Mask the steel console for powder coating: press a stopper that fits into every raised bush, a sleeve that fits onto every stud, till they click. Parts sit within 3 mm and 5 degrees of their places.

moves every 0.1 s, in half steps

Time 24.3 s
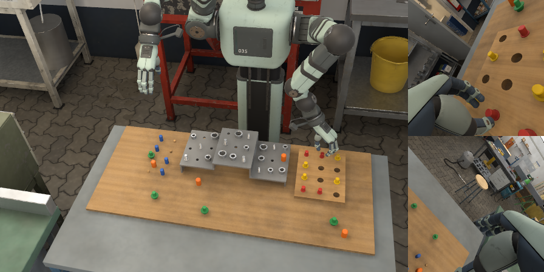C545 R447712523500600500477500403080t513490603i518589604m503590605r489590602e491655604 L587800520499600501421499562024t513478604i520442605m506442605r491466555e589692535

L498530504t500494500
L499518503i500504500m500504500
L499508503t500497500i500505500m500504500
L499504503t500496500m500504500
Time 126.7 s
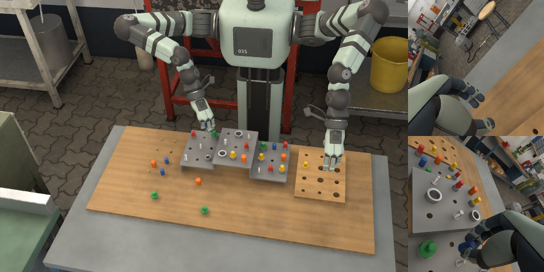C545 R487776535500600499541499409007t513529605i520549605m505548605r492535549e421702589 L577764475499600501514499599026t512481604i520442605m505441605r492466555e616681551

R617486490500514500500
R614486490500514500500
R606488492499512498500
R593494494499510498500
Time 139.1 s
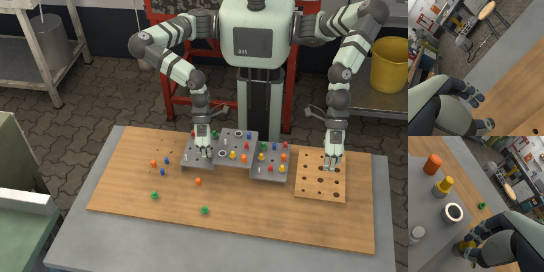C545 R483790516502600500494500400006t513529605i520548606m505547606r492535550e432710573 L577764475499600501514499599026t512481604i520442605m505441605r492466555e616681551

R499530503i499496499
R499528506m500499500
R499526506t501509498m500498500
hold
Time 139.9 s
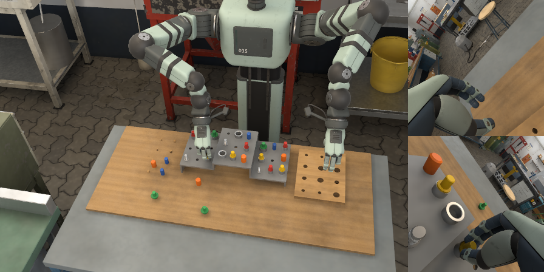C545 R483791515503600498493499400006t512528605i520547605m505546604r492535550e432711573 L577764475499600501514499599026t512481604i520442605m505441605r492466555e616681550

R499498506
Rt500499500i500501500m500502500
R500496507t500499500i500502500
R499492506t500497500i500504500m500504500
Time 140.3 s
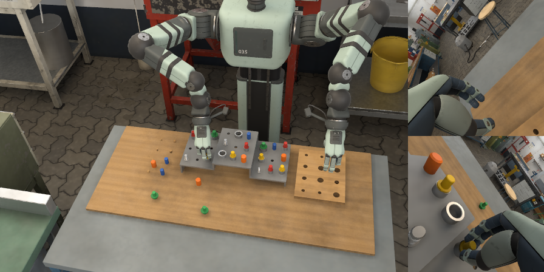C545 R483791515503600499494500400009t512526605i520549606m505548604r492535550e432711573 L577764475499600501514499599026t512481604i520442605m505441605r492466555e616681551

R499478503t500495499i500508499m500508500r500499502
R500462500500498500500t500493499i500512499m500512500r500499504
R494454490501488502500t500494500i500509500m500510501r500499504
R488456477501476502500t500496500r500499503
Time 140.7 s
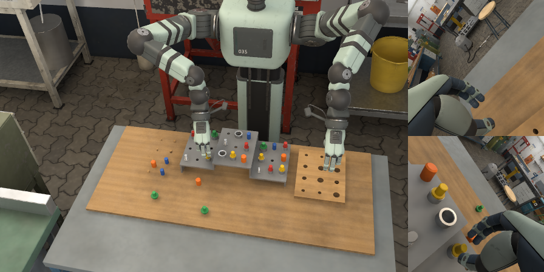C545 R482784515502600500497500400026t512520604i520560605m505559605r492534553e432707575 L577764475499600501514499599026t512481604i520442605m505441605r492466555e616681551

R483470468500468500500
R479490463498464501500r500500501
R479514463498464501500r500500501e484532505
R480530465498464501500e490534499
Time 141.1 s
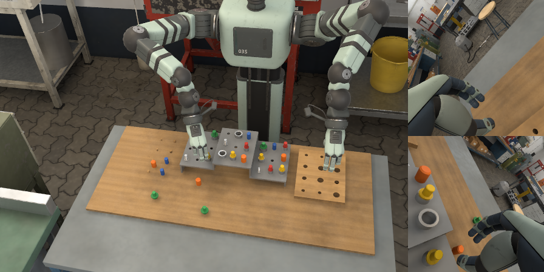C545 R479782507501600500521500402030t512518605i520561605m505561605r492534555e428709578 L577764475499600501514499599026t512481604i520442605m505441605r492466555e616681551

R481538467500464500500e497534492
R481542467498466501500
R484544470498468501500
R485546476498474501500
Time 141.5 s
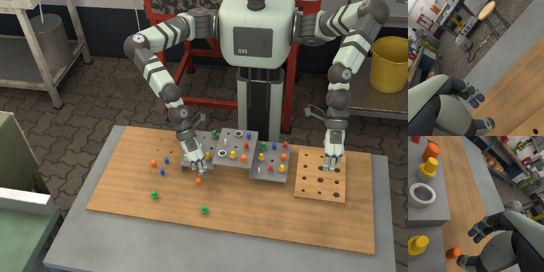C545 R475789501501600500542500409030t512518605i520561605m505561605r492534555e428715576 L577764475499600501514499599026t512481604i520442605m505441605r492466555e616681551

R490542485498482501500
R496536493498490501500
R499520498
hold
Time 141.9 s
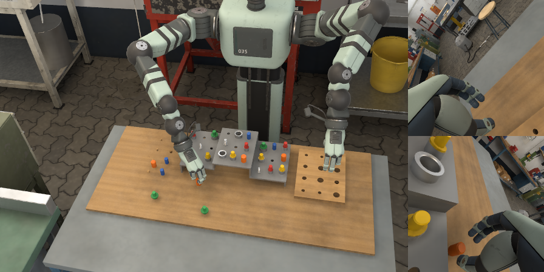C545 R473798497500600499552500415030t512518605i520561605m505561605r492534555e429719574 L577764475499600501514499599026t512481604i520442605m505441605r492466555e616681551

R499498503500500500500
hold
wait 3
R501498502
R502496503
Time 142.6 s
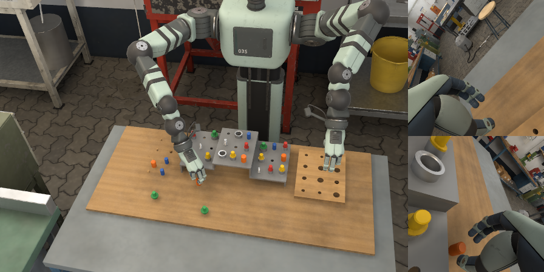C545 R473798497500600500552500415030t512518605i520561605m505561605r492534555e430719574 L577764475499600501514499599026t512481604i520442605m505441605r492466555e616681551

hold
R501498502
hold
hold
R499516503t500504500i500497500m500497500
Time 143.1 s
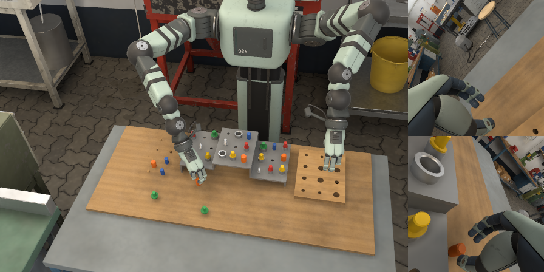C545 R473798497500600499552500415030t512518605i520561605m505561605r492534555e430719574 L577764475499600501514499599026t512481604i520442605m505441605r492466555e616681551

R501532502t500505500i500495500m500495500
R501534502t500505500
R499522503t500505500i500495500m500495500
R499508503499500498500t500504500i500495500m500495500
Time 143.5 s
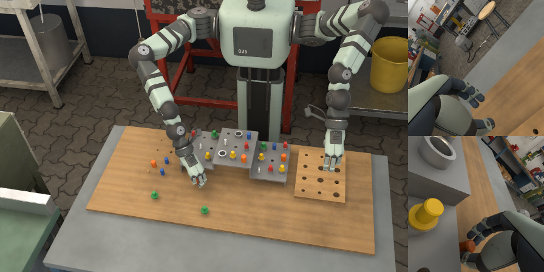C545 R473804497500600499552500415018t512524605i520555605m505555605r492534555e430722572 L577764475499600501514499599026t512481604i520442605m505441605r492466555e616681551

R500502504t500504500i500495500m500495500
Rt500504500i500495500m500495500
Rt500501500m500495500
Ri500499500m500499500
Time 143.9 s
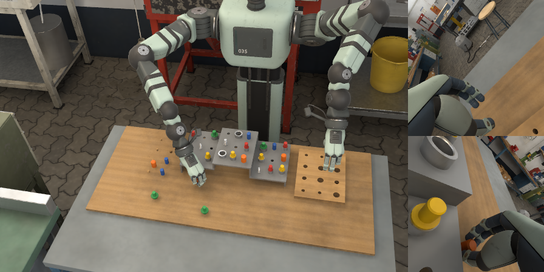C545 R474804497501600499552499415012t512525605i520551606m505550606r492534555e430722573 L577764475499600501514499599026t512481604i520442605m505441605r492466555e616681551

Rt501506498i499498499m500499499
Rt501509498i499497499m500498499r500500498
Rt501509498i499496499m500497499
R499496503r500500497
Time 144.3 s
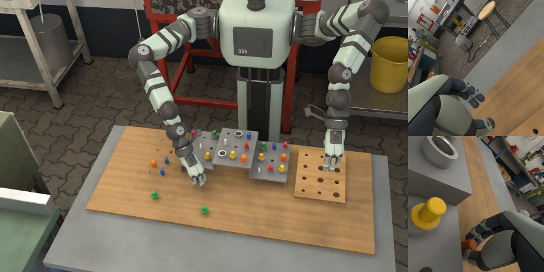C545 R474804497501600499552499415011t513527605i520552606m505550606r492534554e430722573 L577764475499600501514499599026t512481604i520442605m505441605r492466555e616681551

R501482502m500496498
R502462503r500500498
R509440511500502500500e494472509
R517426523500506500500r500500498e489462516
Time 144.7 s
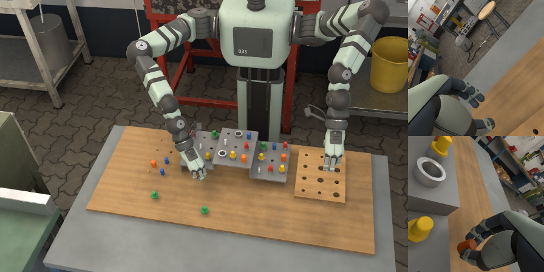C545 R475795498501600499551499414011t513527605i520551606m505550605r492534551e429719574 L577764475499600501514499599026t512481604i520442605m505441605r492466555e616681551

R528420534500508500500e488458519
R537420543500510500500e493456516
R544428551501514502500m500497499r500501499e499458513
R548438557501516502500
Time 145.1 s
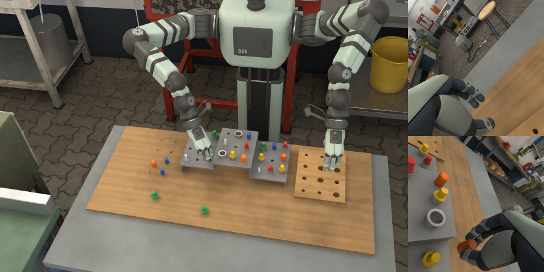C545 R483780507500600499543499410011t513527605i520551606m505550605r492534550e427709578 L577764475499600501514499599026t512481604i520442605m505441605r492466555e616681551

R555452565500516500500
R560466569500516500500
R560480569500518500500
R553490561500516500500
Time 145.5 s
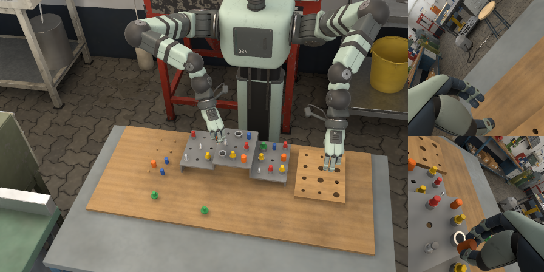C545 R495774521500600499532499405011t513527605i520551606m505550605r492535549e431702578 L577764475499600501514499599026t512481604i520442605m505441605r492466555e616681551

R538504545502512499500
R523514528
R510514515
R501506506500502500500
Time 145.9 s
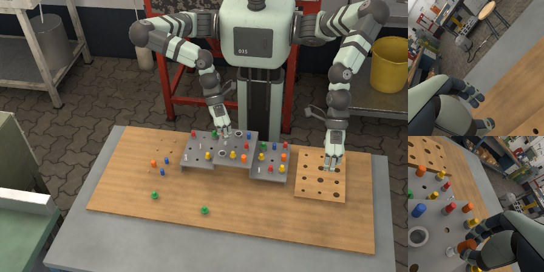C545 R499776526501600500529500404011t513527605i520551606m505550605r492535549e435700574 L577764475499600501514499599026t512481604i520442605m505441605r492466555e616681551

hold
hold
R500506504499500498500
R500514504500500496500
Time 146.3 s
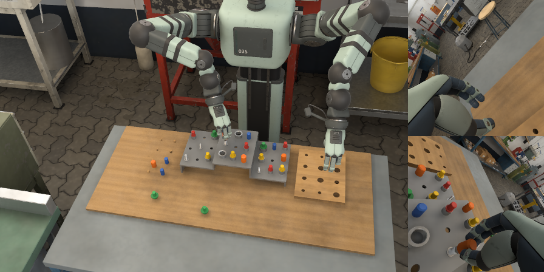C545 R499777526501600499528499404011t513527605i520551606m505550605r492535549e435700574 L577764475499600501514499599026t512481604i520442605m505441605r492466555e616681551

R498518504500500496500e486528500
R498518504
R499518503
R501520502
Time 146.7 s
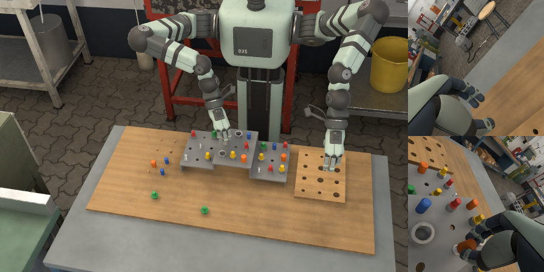C545 R499781526503600499528498404011t513527605i520551606m505550605r492535549e433704574 L577764475499600501514499599026t512481604i520442605m505441605r492466555e616681551

R501518502
R499514503
R499506503
R499502503
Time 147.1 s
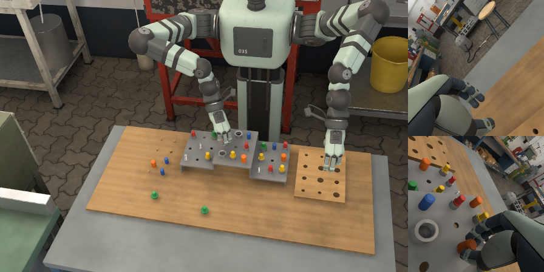C545 R499784526503600499528499404011t513527605i520551606m505550605r492535549e433706573 L577764475499600501514499599026t512481604i520442605m505441605r492466555e616681551

hold
Rt500507498r500501499
Rt500505499i500497499m500497499
Rt500502500i500499500m500499500r499500500
R499500503t500499500i500501500m500501500r500499501
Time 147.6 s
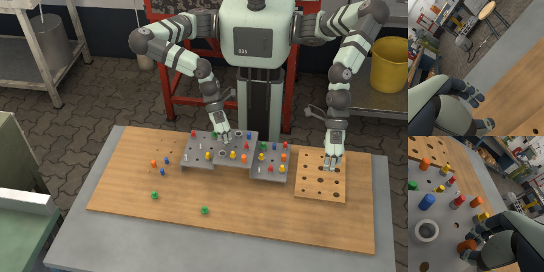C545 R499784526503600499528499404012t512526605i520551606m505550606r492536549e433706573 L577764475499600501514499599026t512481604i520442605m505441605r492466555e616681551

hold
Rt500499500i500501500m500501500
Ri500501500m500501500
R499496503t500497500i500504500m500504500
R499484503t500494500i499507500m500508500r500500502
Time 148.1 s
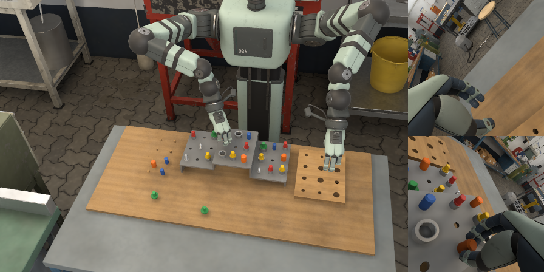C545 R499784526503600499528499404016t512525605i520554606m505553606r492535550e433706573 L577764475499600501514499599026t512481604i520442605m505441605r492466555e616681551

R500472500t500493500i500507500m500508500r500499504
R504470495499500503500r500499504
R507478489500500504500r500500503
R510488478500500504500r500500502
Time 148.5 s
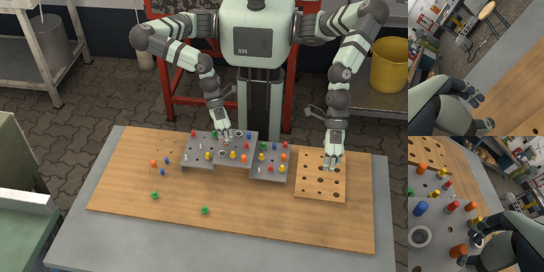C545 R500779525501600499528499404029t512518605i520561606m505560606r492534554e435702573 L577764475499600501514499599026t512481604i520442605m505441605r492466555e616681551

R509498473
R505506482i500500499r500500501
R502510496
R499520503
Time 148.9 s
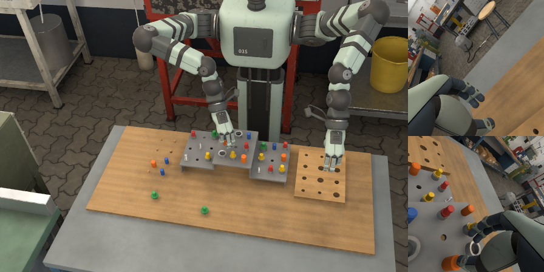C545 R501779520500600499528499404030t512518605i520560605m505560606r492534555e438703571 L577764475499600501514499599026t512481604i520442605m505441605r492466555e616681551

R499528506t501501499
R496530505
hold
Rt503500501
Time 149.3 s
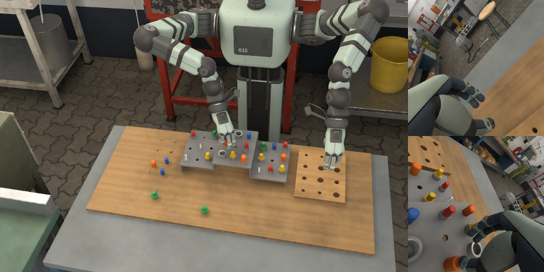C545 R502780521500600499528499404030t510518603i520561605m505560606r492534555e438703570 L577763475499600501514499599026t512481604i520442605m505441605r492466555e616681550

hold
R496522505t503500501i500499500m500498499
R497500507t502503501i500498501
R490478506t502499501i500501501m500499500e490492511
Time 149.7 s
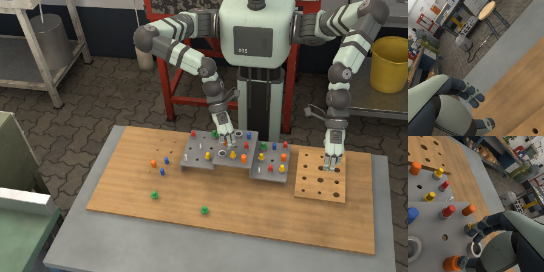C545 R501780521500600501528501404028t512518604i520560605m505559605r492534555e438703570 L577764475499600501514499599026t512481604i520442605m505441605r492466555e616681550

R465472505t501503500i500498500m500497500r500500499e464498530
R434480508497502499500t501506499i499496499m500496499r500500497
R409500512497504499500t500501500i500498500m500499500r500500501
R398510510499506498500t500500501m500502500
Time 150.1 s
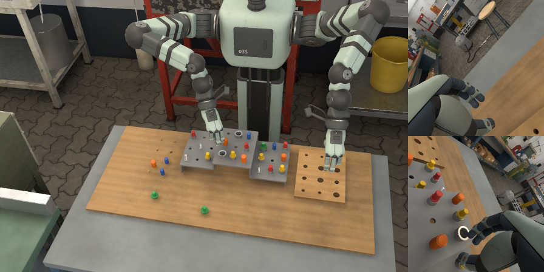C545 R490777521500600499527499404022t513522604i520557605m505556605r492534554e429703579 L577764475499600501514499599026t512481604i520442605m505441605r492466555e616681551

R397518508r500500502
R397518505500504500500
R398520507500504500500
R401520508500504500500e459532566
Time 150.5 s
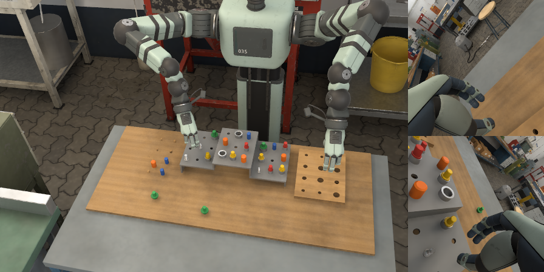C545 R468781523501600499523499403026t513520605i520558606m505559605r492534556e417709594 L577764475499600501514499599026t512481604i520442605m505441605r492466555e616681551

R404532508500504500500e469536555
R410544507500504500500e475538546
R423554506498504501500e484534531
R439556505e489532521
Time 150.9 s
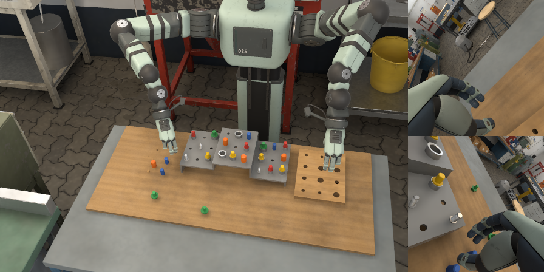C545 R449789524500600499521499402026t513520605i520558606m505559605r492534556e411716605 L577763475499600501514499599026t512481604i520442605m505441605r492466555e616681551

R462550503500502500500
R479538504
R492520503
hold
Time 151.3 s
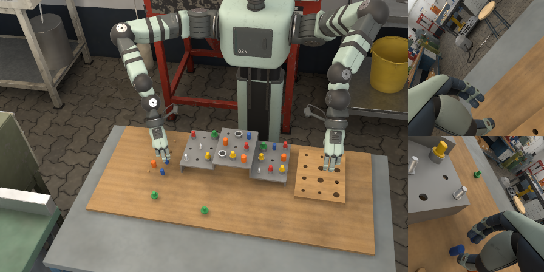C545 R443798524500600499520499402026t513520605i520558606m505559605r492534556e410720606 L577764475499600501514499599026t512481604i520442605m505441605r492466555e616681551

hold
hold
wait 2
R503498501
hold
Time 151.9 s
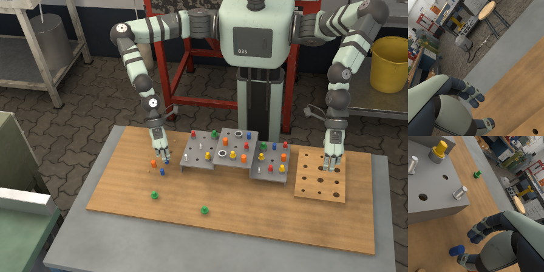C545 R443798524500600499520499402026t513520605i520558606m505559605r492534556e410720606 L577764475499600501514499599026t512481604i520442605m505441605r492466555e616681551

hold
hold
R502516503t500506499i500495499m500497500
R502532503499502503500t500507499i500493499m500496500
R502534503i500494500m500496501
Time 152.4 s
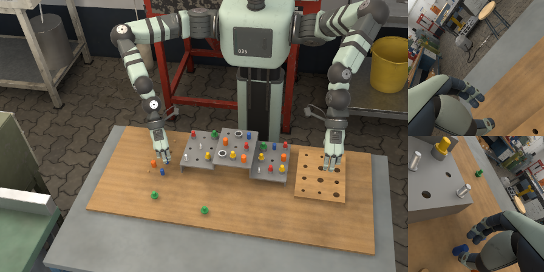C545 R443801524500600499519499402019t513524604i520554605m505557605r492534556e410721605 L577764475499600501514499599026t512481604i520442605m505441605r492466555e616681551

R501520502500500500500t500504500i500496500m500496500
R501508502t500503500i500496500m500495500
R501502502t500503500i500495500m500494500
Rt500499500i500495500m500495500
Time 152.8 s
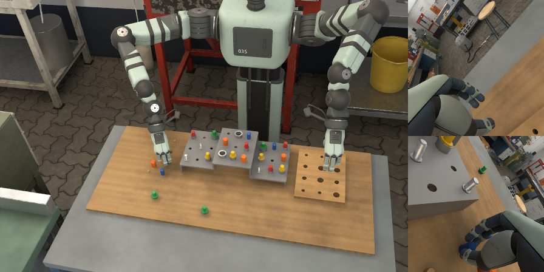C545 R443804524500600499519499402010t513528604i520549605m505551605r492534556e411722604 L577764475499600501514499599026t512481604i520442605m505441605r492466555e616681551

Ri500495500m500495500
R501500502i500494500m500500499
Rt500504499i499499499m500499499
Rt501509498i499499499m500498499r500500498
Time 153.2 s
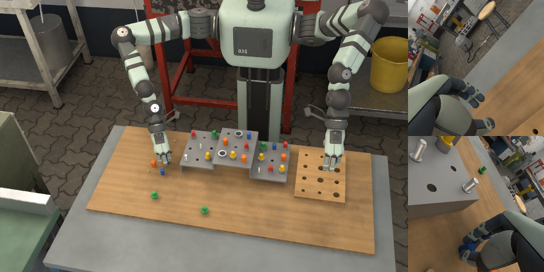C545 R444804524500600499519499402008t513526605i521545606m505549605r492534556e411722604 L577764475499600501514499599026t512481604i520442605m505441605r492466555e616681551

Rt500507499i499501499
Ri500499499r500500497
Rt500504499i499497499
R501490502r500500498
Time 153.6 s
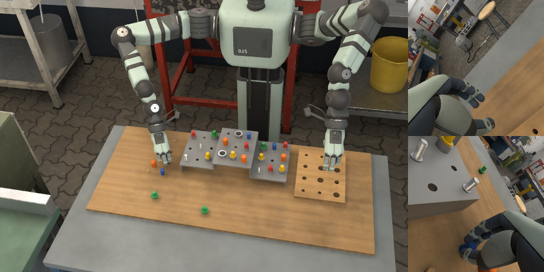C545 R443804524500600499519499402007t513528605i520547605m506550606r492534553e411722604 L577764475499600501514499599026t512481604i520442605m505441605r492466555e616681551

R501472502m500496499r500501498
R508450502
R520434506500498500500
R544432510500496500500
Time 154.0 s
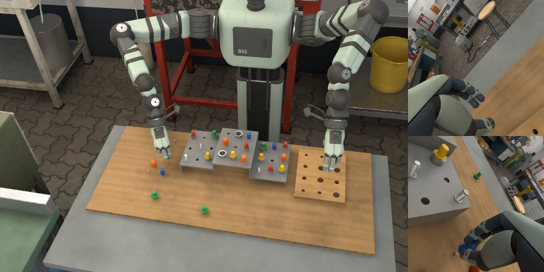C545 R445795524500600499520499402007t513527605i520546605m506549606r492535551e410718606 L577764475499600501514499599026t512481604i520442605m505441605r492466555e616681551

R570446513500494500500
R587458514500494500500e515478464
R592464515500494500500e518480458
R591468516500494500500e524474452
